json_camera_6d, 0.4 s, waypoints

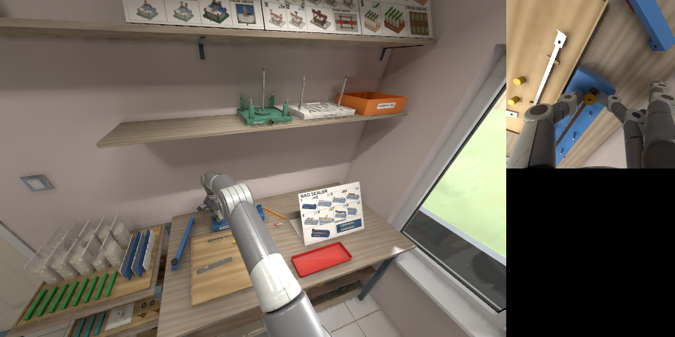R -225 297 1031, 0 85 53, -70 -38 61, 19, tips 0 -24 175, 30 108 170, 0 18 177, -30 105 172. Base. Camera 886, 0 -85 -53
{"arm": {"position": [-0.225, 0.297, 1.031], "rotation": [-0.715, 0.374, -0.591, -0.699, -0.380, 0.606], "gripper": 0.019, "thumb": [0.000, -0.024, 0.175], "index": [0.030, 0.108, 0.170], "middle": [0.000, 0.018, 0.177], "ring": [-0.030, 0.105, 0.172]}, "base": [0.000, 0.000, 0.000]}

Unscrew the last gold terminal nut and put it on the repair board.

{"arm": {"position": [-0.224, 0.297, 1.032], "rotation": [-0.831, 0.295, -0.471, -0.556, -0.444, 0.703], "gripper": 0.024, "thumb": [0.000, -0.026, 0.175], "index": [0.030, 0.108, 0.170], "middle": [0.000, 0.020, 0.177], "ring": [-0.030, 0.103, 0.173]}, "base": [0.000, 0.000, 0.000]}
